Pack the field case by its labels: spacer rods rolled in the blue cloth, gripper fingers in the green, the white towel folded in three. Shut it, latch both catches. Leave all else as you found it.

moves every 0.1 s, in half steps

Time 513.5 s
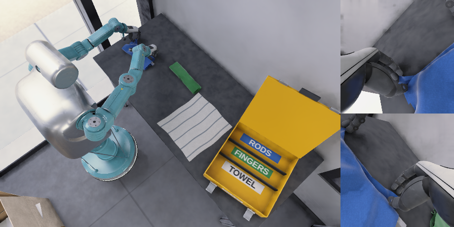C567 R454830499501600503559497581017t515531624i521562625m504562625e431765407 L422830537500600500420500440019t515471625i521437626m504437626e343790484

Rt500503500i500496500m500496500 Lt500495500i500505500m500506500
Ri500496500m500496500 Lt500495500i500505500m500506500
Rt500503500i500496500m500496500 Lt500495500i500506500m500506500
Ri500495500m500496500 Lt500494500i500506500m500506500
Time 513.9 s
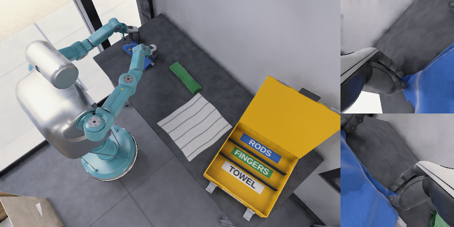C567 R454830499501600503559497581009t515534624i521558625m504558625e431765407 L422830537500600500420500440008t515466625i521442626m504444626e343790484

Rt500503500i500495500m500496500 Lt500494500i500506500m500506500
Ri500495500m500496500 Lt500494499i500507499m500506499
Rt500503501i500495500m500496501 L500506502t500493500i500507499m500506500
Rt500504500i500494499m500495500 Lt500493500i500506499
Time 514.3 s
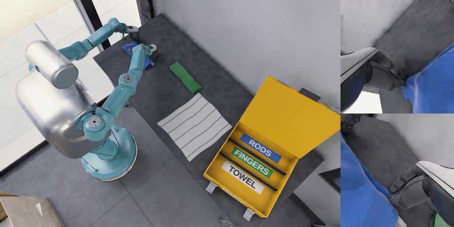C567 R454830499501600503559497581003t515535624i521554626m504553625e431765407 L422830537500600500420500440000t515461625i521449626m504450626e343790484

Rt501505500i500493498m500495500 Lt500493500m500503500
Rt501507499m500495499 L500506500t501492497i499504499m500504498
Rt501503500i500498500m500498500 Lt502478492i498511495m501508496
Rt501512496i499493498m500495498 Lt504467486i497518491m501511493
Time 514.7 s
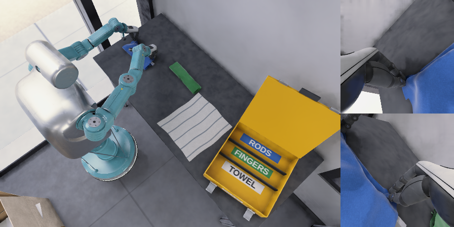C567 R454830499501600503559497581000t515538625i522549625m504550626e431765407 L422830537500600500420500440000t514459626i521452625m504452626e343790484

R502504500t503523490i498486493m501491495 Lt504464484i498521489m501512493
Rt504532485i497480490m501488493 Lt505465484
R500504500t504530486
hold
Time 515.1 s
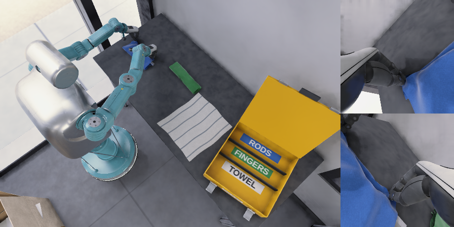C567 R454830499501600503559497581000t515540624i520547624m506549626e431765407 L423830537500600500420500440000t514456625i521451625m505453626e343790484

R500506500 L498506500
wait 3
R500504500
hold
hold
R500506500
hold
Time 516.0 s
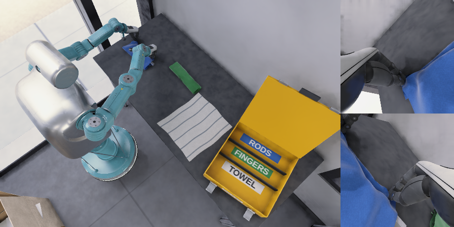C567 R454830499502600503559497581000t516540624i521546624m508549626e431765407 L422830537500600500420500440000t514456625i521451625m505453626e343790484

L500508502
hold
L498506500
hold
R500504500
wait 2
R500498500 L498500500
R498490500 L498492500
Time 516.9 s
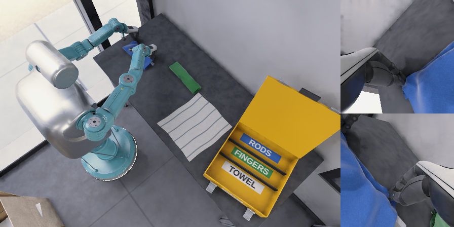C567 R454830499502600503559497581000t516540624i521546624m508549626e431765407 L422830537500600500420500440000t514456625i521451625m505453626e343790484

R498478498 L498480500
R500470498 L498470500
R498466498 L498466498500498498500
R498468498 L498466498
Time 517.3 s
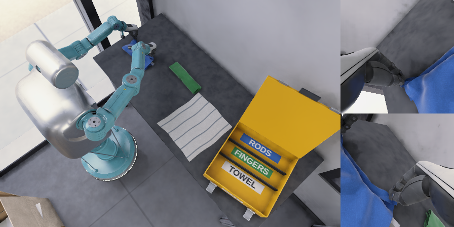C567 R454824499502600503559497581000t516540624i521546624m508549626e436763405 L422824537500600500420500439000t514455625i521451625m505454625e342789485

R498470498 L498470500
R498474500 L500474500
R498482500 L498482500498500502500
R500488498 L498488500
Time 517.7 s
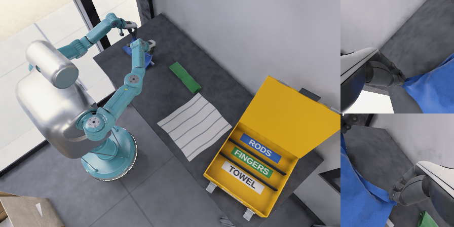C567 R453818498502600503559497581000t516540624i521546624m508549626e439761404 L422818536500600500421500439000t514455625i521451625m505454625e343788486

L500494500
R500498500
hold
hold
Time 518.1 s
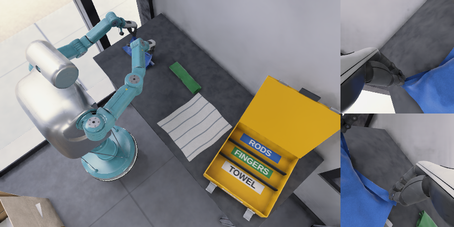C567 R453818498502600503559497581000t516540624i521546624m508549626e440760404 L422818536500600499421499439000t514455625i521451625m505454625e343787486

R500494498 L498494498
R500486496 L496488498502500498500
R500478496500502500500 L492480498
R500474494 L490474495502500498500
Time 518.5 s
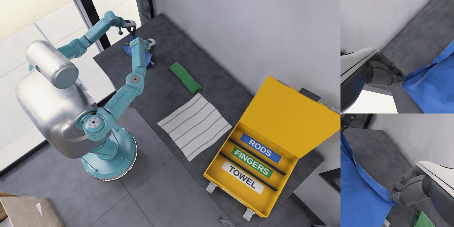C567 R453814498502600503560497580000t516540624i521546624m508549626e441759404 L420814536501600500421501439000t514455625i521451625m505454625e342787486

R498472492500502498500 L490470495502500498500
R498472492 L490470495502500498500
R498470494 L490470497502500498500
R500470494e514480493 L490472497502500496500
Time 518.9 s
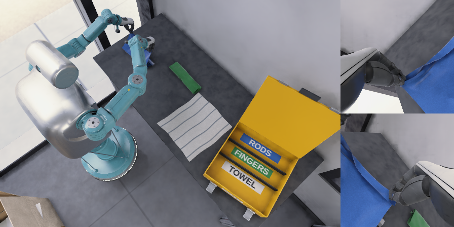C567 R453808496503600503560496580000t516540624i521546624m508549626e445757402 L418808535503600502421504439000t514455625i521451625m505454625e339787487

R498470492500502500500e514480493 L490472495
R498470494e510482493 L492472494500502498500
R498472494502500498500 L492470496
R498470494502500498500 L492470496502500498500
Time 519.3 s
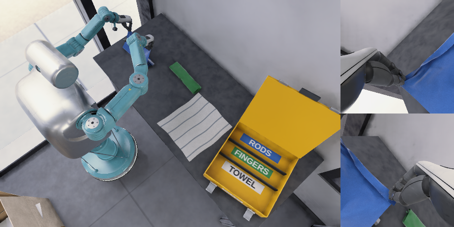C567 R453802495503600504561495579000t516540624i521546624m508549626e448753400 L417802534504600503420505440000t514455625i521451625m505454625e338786488

R498470494 L494470496
R496470496500502500500 L494470496
R494470496502502498500 L494468496502500498500
R496470496 L492470496
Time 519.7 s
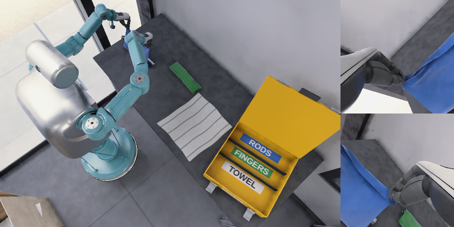C567 R452795494504600505561493579000t516540624i521546624m508549626e449750400 L416796533506600504421507440000t514455625i521451625m505454625e337785489

R496470496 L492472496500498498500
R498470496502500498500 L494470496500498498500
R498470494 L494470496
R498470494 L494470496502500498500
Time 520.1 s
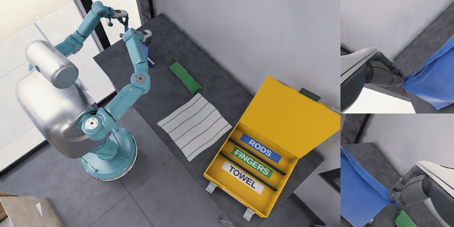C567 R451788492506600507561491578000t516540624i521546624m508549626e451747398 L414788532507600505421509439000t514455625i521451625m505454625e337783491

R496472496500502500500 L494472496
R496476498502502498500 L494478496
R496482498 L496484498
R498488498 L498488498
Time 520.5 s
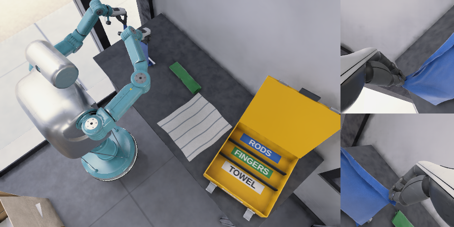C567 R451784492507599508562490578000t516540624i521546624m508549626e452745398 L413784532508600506421510439000t514455625i521451625m505454625e337781492

R500494498
L500498500
hold
hold
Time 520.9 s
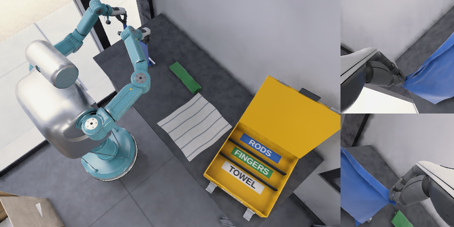C567 R451783492506600508562490578000t516540624i521546624m508549626e452745398 L413783531508600506421510439000t514455625i521451625m505454625e337781492

hold
R500494500 L498492500502500498500
R500486498e502486498 L498484498
R498476498502500498500 L498476498502500498500
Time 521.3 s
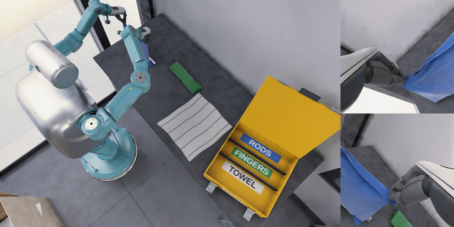C567 R451781492507599508562490578000t516540624i521546624m508549626e452743398 L413781531509599507421511439000t514455625i521451625m505454625e337781492

R498468498504500496500 L498470498502500496500
R498466496 L496468498502500496500
R498466496502500498500 L496466498502500496500
R498468496504500498500 L496466498
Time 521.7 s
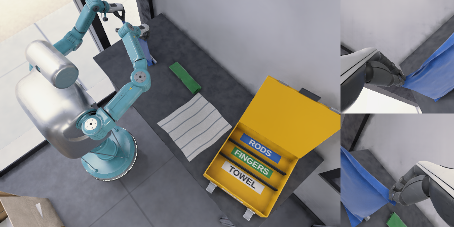C567 R450774491509599510562487578000t516540624i521546624m508549626e453740397 L412774531511599509422514439000t514455625i521451625m505454625e338778493

R498468496504500498500 L496466498502500498500
R498468496502500498500 L496466498502500496500
R496468496502500498500 L496468498502500496500
R494468494504500496500 L494468496502500496500
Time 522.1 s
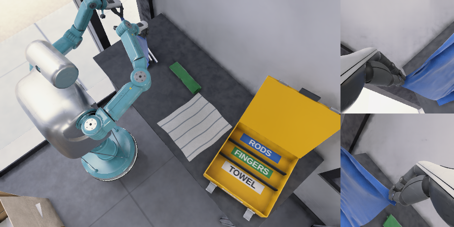C567 R450767490510599513562484577000t516540624i521546624m508549626e453737396 L411767530514599510422517440000t514455625i521451625m505454625e338775494

R494468492 L492468494504500496500
R494468492502500498500 L492468492
R492468492502500498500e502478494 L492468492502498498500
R492468492504502496500e502476492 L492468492502498496500
